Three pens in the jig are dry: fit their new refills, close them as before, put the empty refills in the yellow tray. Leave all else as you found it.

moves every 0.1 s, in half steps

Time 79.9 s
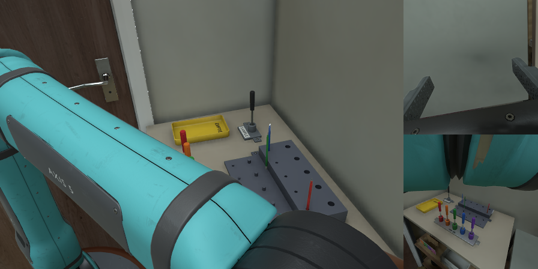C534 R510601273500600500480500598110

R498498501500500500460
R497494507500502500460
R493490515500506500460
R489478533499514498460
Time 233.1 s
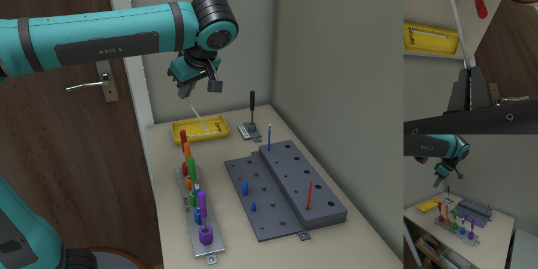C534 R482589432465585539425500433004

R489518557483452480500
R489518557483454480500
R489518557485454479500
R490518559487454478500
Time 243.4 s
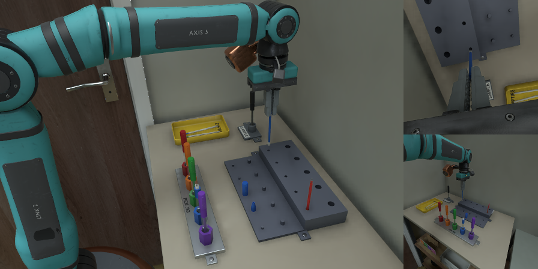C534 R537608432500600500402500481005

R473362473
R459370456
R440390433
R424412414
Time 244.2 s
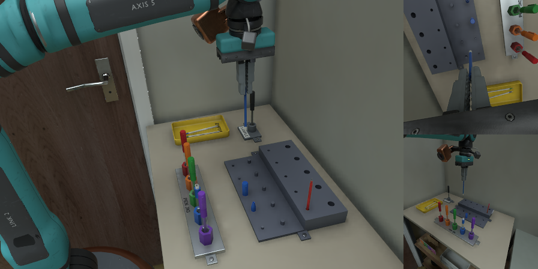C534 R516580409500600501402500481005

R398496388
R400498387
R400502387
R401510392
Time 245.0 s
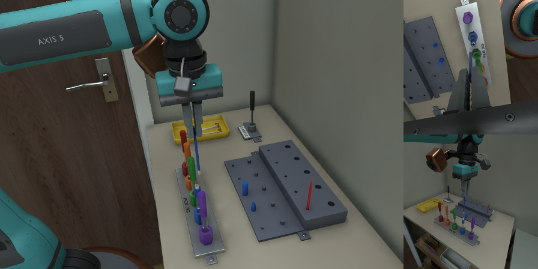C534 R489586379500600501402500480005

R485532486
R495518496
hold
hold
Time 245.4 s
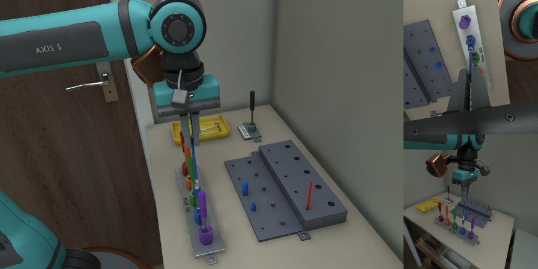C534 R488589378500600500402500481005

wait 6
R497502500
R496504498
R496508498
R496510498
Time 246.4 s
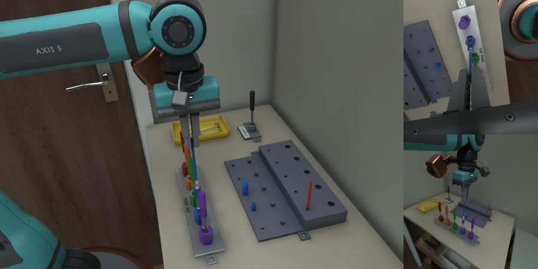C534 R488590378500600500402500481005

R497512500
R497510500
hold
R497502500
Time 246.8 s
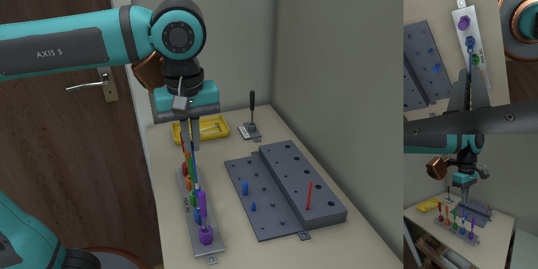C534 R488592378500600500402500481005

hold
hold
R498510501
R498524501
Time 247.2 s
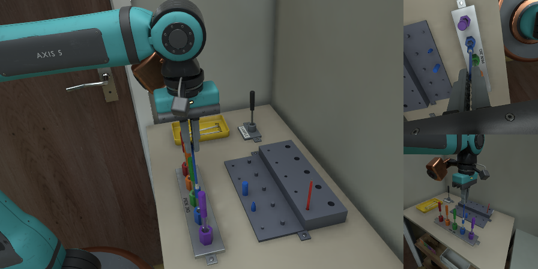C534 R488593378500600500402500481005

R498548501
R497566500
R497580500
R497584500
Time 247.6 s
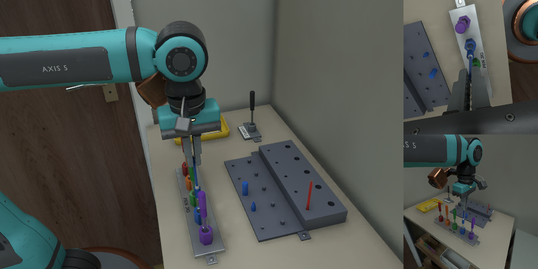C534 R488603378500600500402500481005

R497578500
R497568500
R497552500
R498538501500500497517
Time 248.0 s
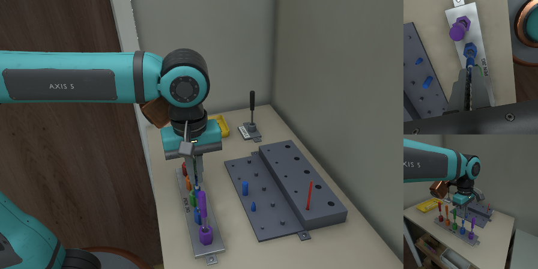C534 R488614378500600500402500481009

R498522501
hold
R497502500500500500500
hold
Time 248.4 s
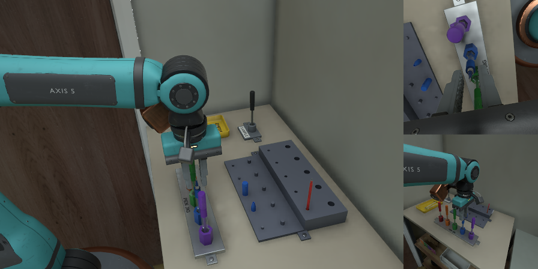C534 R488616378501600500402501481022

hold
hold
hold
R497486500
R497472500
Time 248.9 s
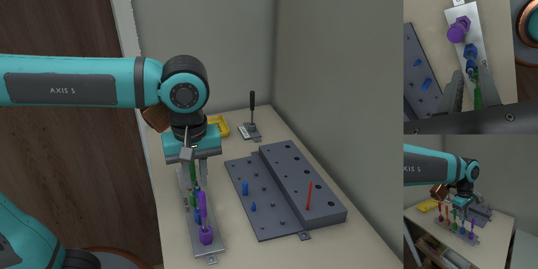C534 R488615378500600500402500481022

R500450500
R510436503
R540440508
R572456515
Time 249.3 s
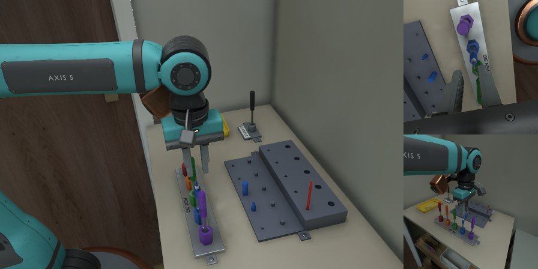C534 R491607379500600500402500481022

R604482522
R619508526
R618540524
R607568522
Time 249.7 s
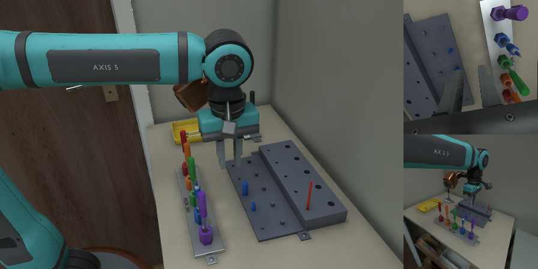C534 R509608383500600500402500481022

R583594517
R561610513
R537618508
R521616505
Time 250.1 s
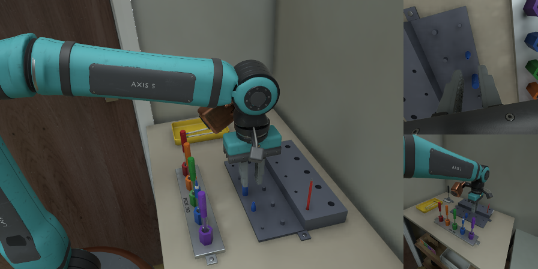C534 R518623385500600500402500481022

R508594501
R501568502
R498536501
hold
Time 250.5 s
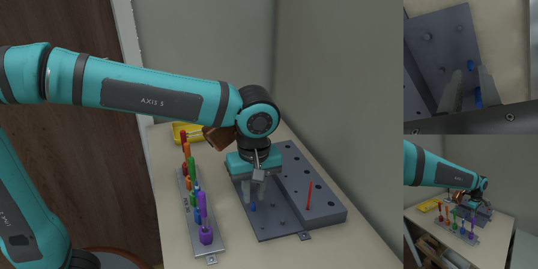C534 R519636385500600500402500481022

hold
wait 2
R499508498
R499516498
R499528498
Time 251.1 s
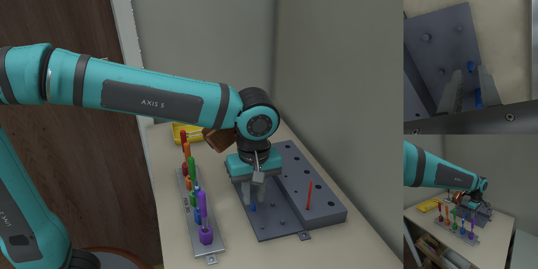C534 R520638385500600500402500481022

R499534498
R500534500
R498530501
R498520501
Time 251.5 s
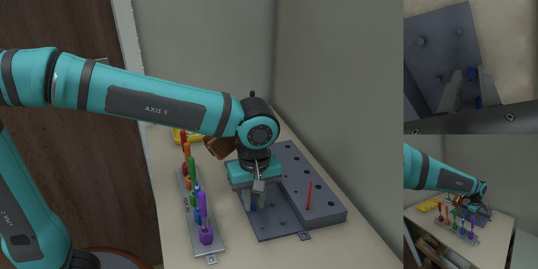C534 R520643385500600500402500481022

hold
hold
R499498498500498500487
hold
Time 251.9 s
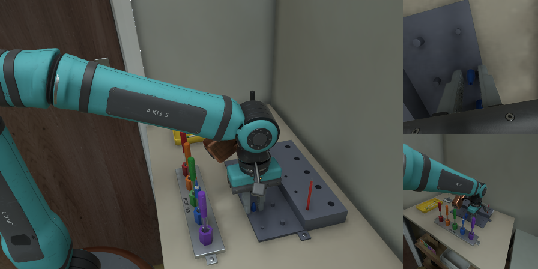C534 R520644385500600500402500480020

hold
R498498501500500500500
hold
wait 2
R497486500
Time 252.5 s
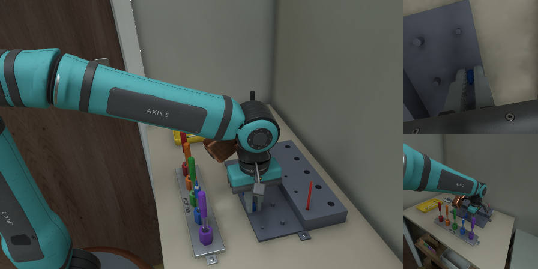C534 R520644385500600500402500480011

R497470500
R497438500
R497410500
R493386497
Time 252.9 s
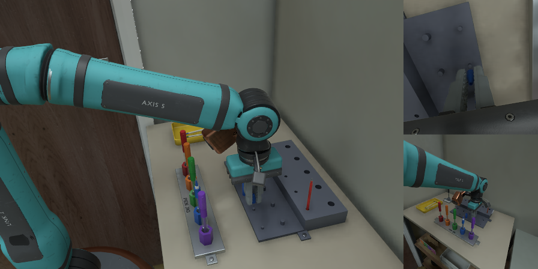C534 R520635385500600500402500480011

R488372496500498500500
R474366494500496500500
R460366492500494500500
R437378488500490500500
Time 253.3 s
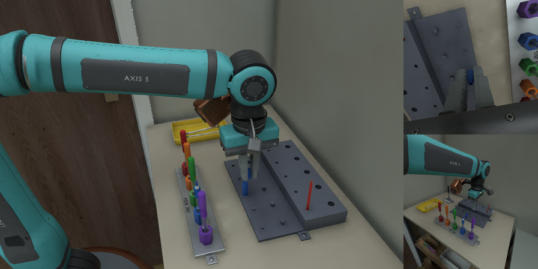C534 R517618384500600500402500478011

R417394483500486500500
R393424478500482500500
R379454475500482500500
R379490475500482500500
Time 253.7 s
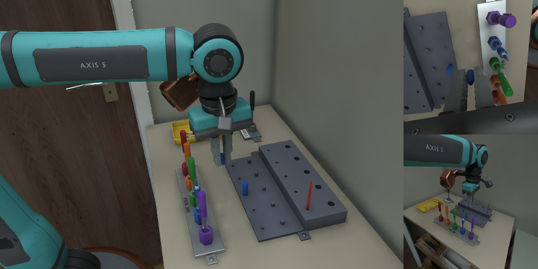C534 R500604381501600500405501469011

R393514478500484500500
R424530483498488501500
R456534490
R479526495
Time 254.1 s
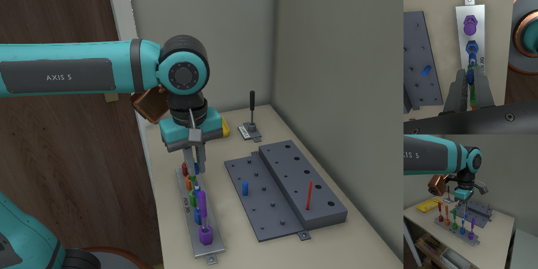C534 R489607378501600500407501463011

hold
hold
hold
hold
R500512500
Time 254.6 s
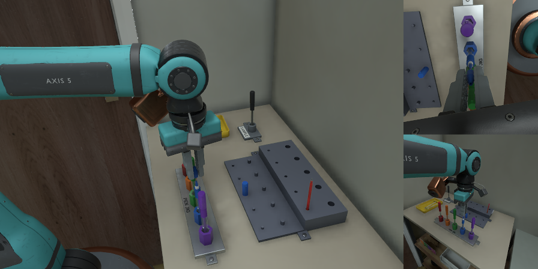C534 R488609378500600500407500463011

R500526500
R498534501
R497534500
R497526500
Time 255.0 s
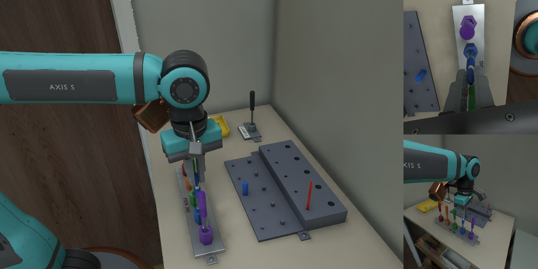C534 R488614378500600500407500463011

R497522500
hold
R497506500
hold
hold
